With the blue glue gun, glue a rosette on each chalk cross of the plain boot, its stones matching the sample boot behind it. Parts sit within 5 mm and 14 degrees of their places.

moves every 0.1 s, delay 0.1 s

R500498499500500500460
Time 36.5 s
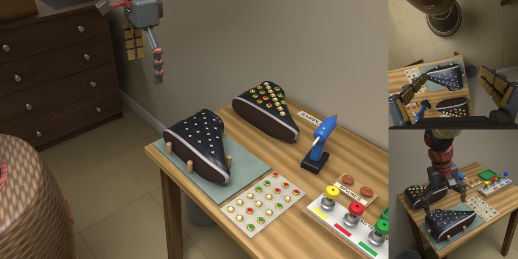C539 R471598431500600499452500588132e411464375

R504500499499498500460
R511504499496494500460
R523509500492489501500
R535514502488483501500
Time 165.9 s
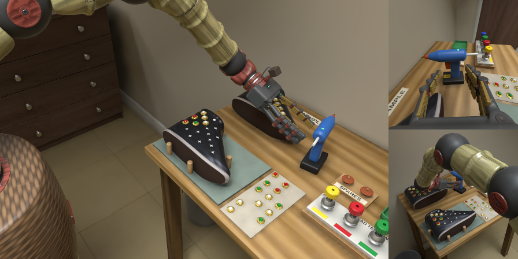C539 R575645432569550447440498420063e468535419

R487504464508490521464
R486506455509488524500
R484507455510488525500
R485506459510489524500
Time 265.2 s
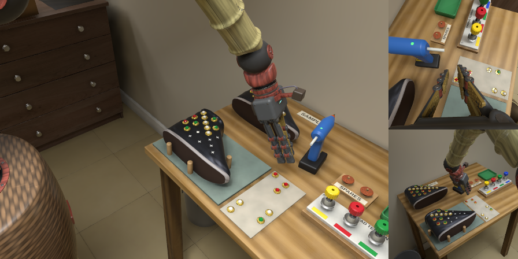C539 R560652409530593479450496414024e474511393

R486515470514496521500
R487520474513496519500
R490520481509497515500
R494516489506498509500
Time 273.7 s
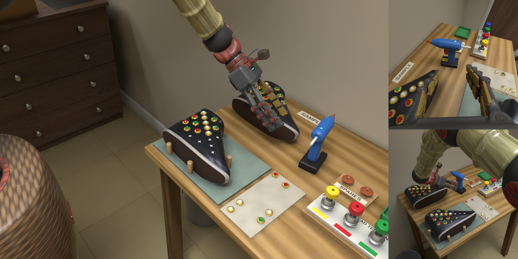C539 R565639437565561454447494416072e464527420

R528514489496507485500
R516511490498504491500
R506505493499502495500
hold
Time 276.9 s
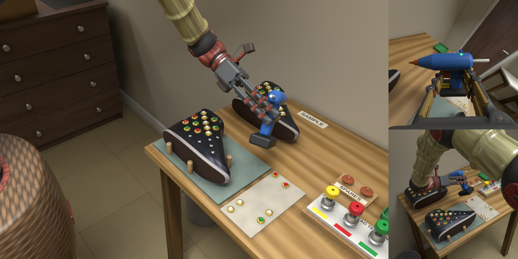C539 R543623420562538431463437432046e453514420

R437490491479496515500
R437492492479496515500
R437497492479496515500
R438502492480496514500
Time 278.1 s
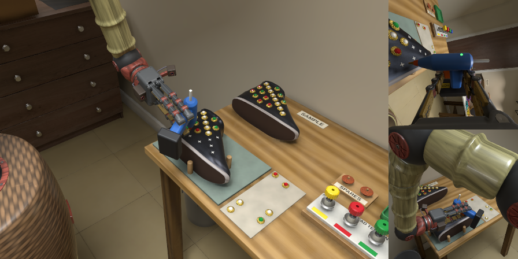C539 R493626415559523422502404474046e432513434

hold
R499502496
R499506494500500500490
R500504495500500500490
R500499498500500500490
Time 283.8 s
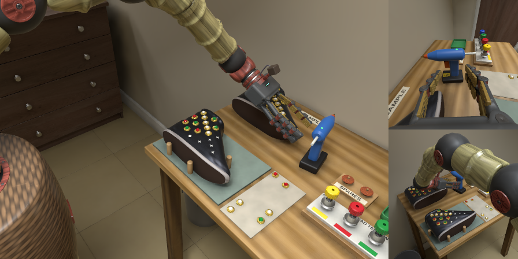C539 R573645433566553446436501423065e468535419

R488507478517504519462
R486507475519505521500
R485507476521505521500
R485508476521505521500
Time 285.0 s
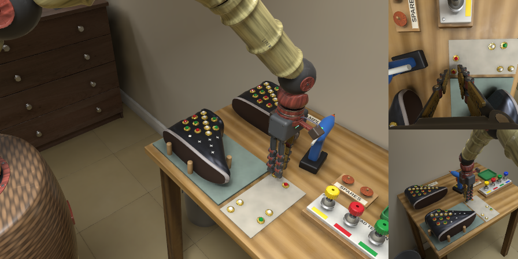C539 R558662410500600500423500436025e483523385

hold
hold
hold
hold
R499499500
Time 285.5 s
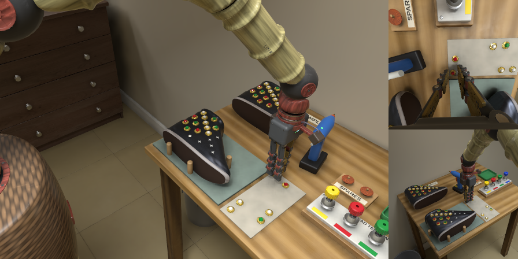C539 R558663410500600500423500436025e483523385

R498498501
hold
hold
hold
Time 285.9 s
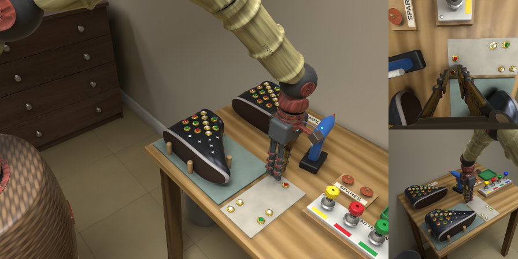C539 R558663410500600500423500436025e483523385

R499503500
R499507501
R499507501
R500504500500500500490
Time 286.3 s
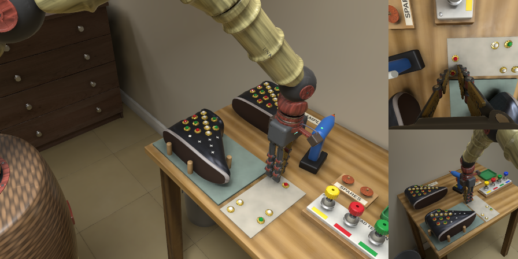C539 R558666411500600500423500436025e484525386

R499502499
hold
R499499500
hold
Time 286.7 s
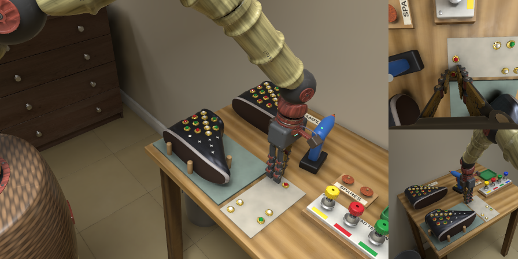C539 R558667411500600500423500436019e484526386

hold
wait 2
R497489500
R494476501500501500500
R486461504500505499500
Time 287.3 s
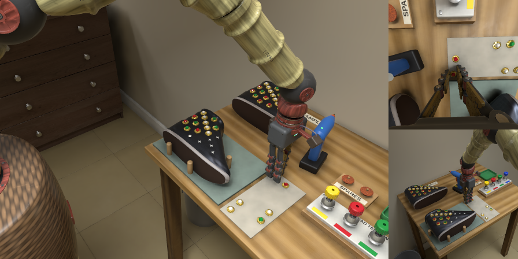C539 R558664411500600500423500436019e482522386

R474452506500509499500
R461450511500512500500
R450455514500515501500
R442466516500518500500
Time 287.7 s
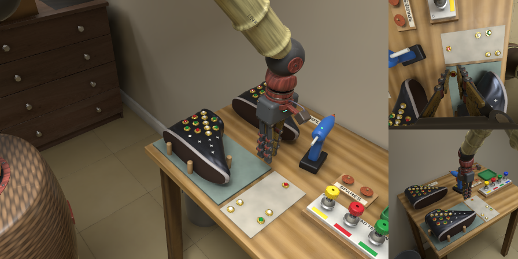C539 R545645415502600500415502448019e468502386

R437476518500519500500
R433487519500519501500
R433495519500518501500
R438503517501517501500
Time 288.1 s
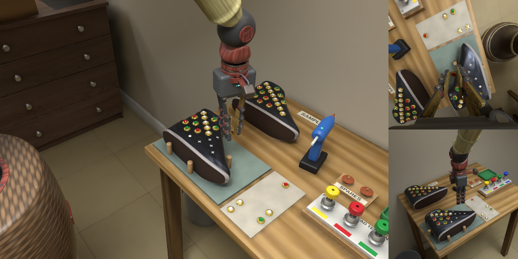C539 R518636423503600500404503474019e451488390

R446507514501515501500
R462510509500510501500
R478512504500505501500
R491509502
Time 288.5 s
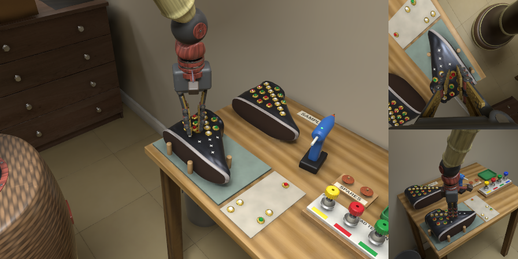C539 R498640429504600499400504492019e444486394

R497505499501501500500
hold
R499498499500500500500
hold
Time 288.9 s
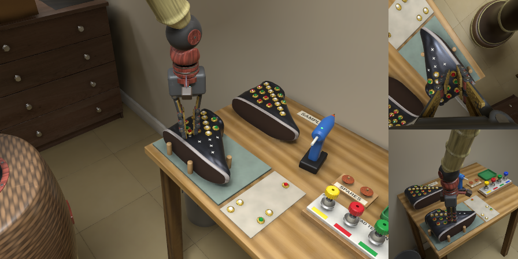C539 R497642429503600500400503493019e445487394

hold
hold
hold
R500499498
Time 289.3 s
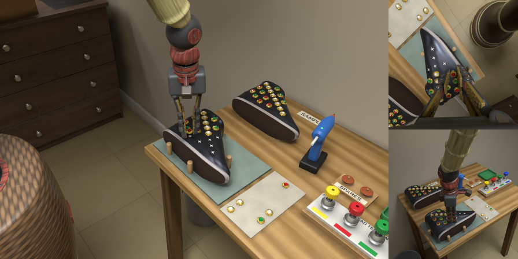C539 R497642429503600499400503493019e445487394

R500499497
hold
hold
hold
R499502499
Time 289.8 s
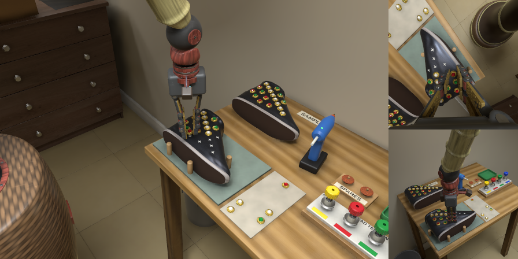C539 R497642429503600499400503493019e445487394

R499506499
R499506498
R499504498500500500510
R499502499500500500505
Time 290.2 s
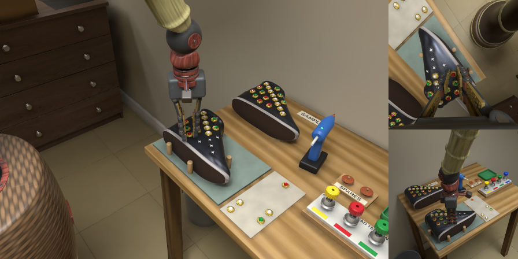C539 R497645429503600499400503493019e446489395

R500500499
R500499499
hold
hold
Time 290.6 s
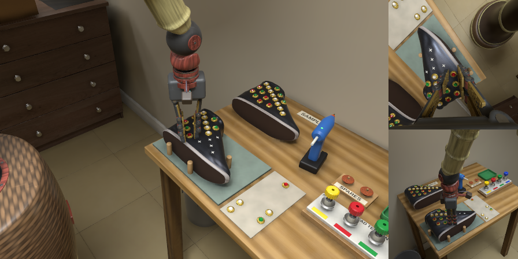C539 R497646429503600499400503493024e447489396

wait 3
R499489499
R500480499500500499540
R507477500498498498540
R516481501494496497540
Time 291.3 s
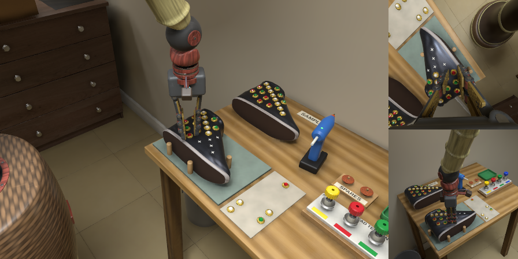C539 R497641429504600499400504493024e444486394

R531490503488492495540
R544497505484489492540
R554500507481486490540
R559500507479485489540
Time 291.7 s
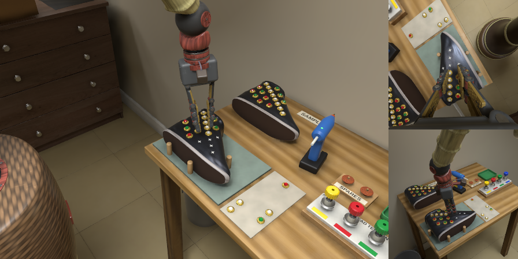C539 R512637431514597481403510478024e449493402

R561499506478484488540
R560499506478484487540
R560499507478484487535
R561499507478483487500
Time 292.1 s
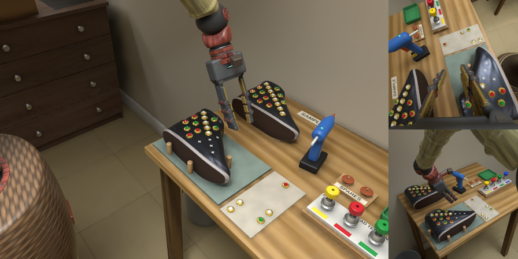C539 R539638434535583457413512452050e457510414

R561502505478483487500
R559505503479484488500
R552510498481485489500
R544514493484487490500
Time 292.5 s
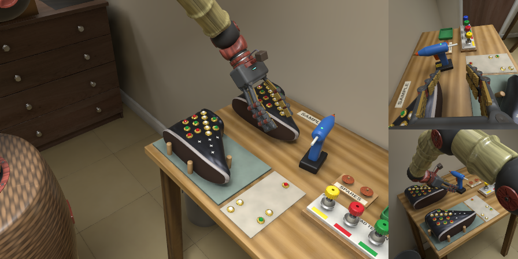C539 R565639436558560445428505430072e465532422

R529513491489491492500
R516510492494494495500
R506505495
R501501497499499499500
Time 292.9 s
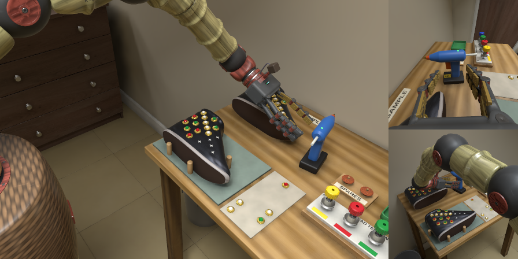C539 R577645433569546444437500422072e469541422

hold
hold
hold
hold
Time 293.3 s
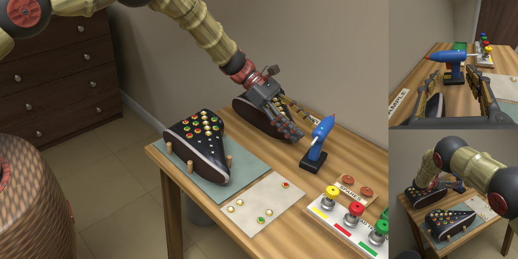C539 R577645433570545444437500422072e469542422

R499499497
hold
hold
hold
R505502492500499500500
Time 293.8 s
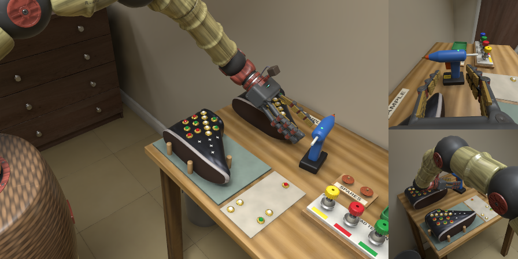C539 R577645433570545444437500422072e469542422

R512506486500498500500
R517510482500498500500
R518510483500498500471
R517509485
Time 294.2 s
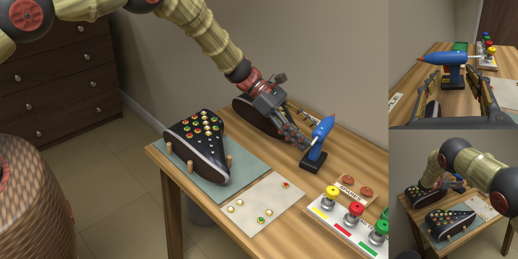C539 R584650426571545446439500421072e473546418

R513506489
R506503492
hold
R499498499
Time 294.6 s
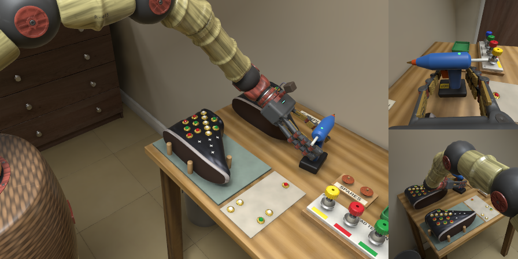C539 R587652424571545446440500420062e475548416

Re504504502
hold
hold
hold
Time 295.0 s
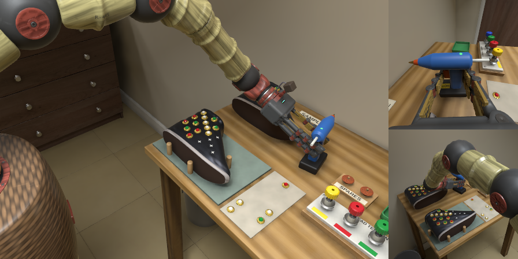C539 R587652424571545446440500420046e475548417

R498490498500500501500
R495480497498499502500
R491463497494498504500
R482455496490498507500
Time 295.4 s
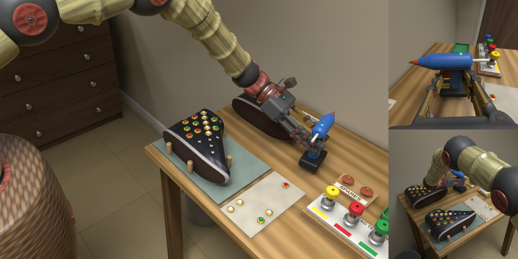C539 R585645423570546446442494419046e474540416

R470456495485497510500
R460466493481496513500
R454477492478496515500
R451484492477496516500
